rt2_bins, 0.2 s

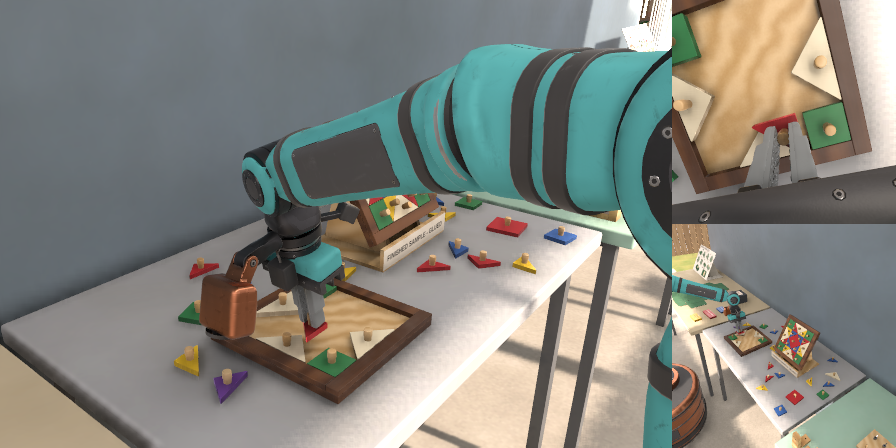R 358 -533 72, -13 -17 -98, -79 62 0, 11. Base. Camera 284 209 526, 5 -92 -39, -100 -6 1

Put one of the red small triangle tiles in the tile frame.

0 128 128 128 128 129 127 255 128 128 128
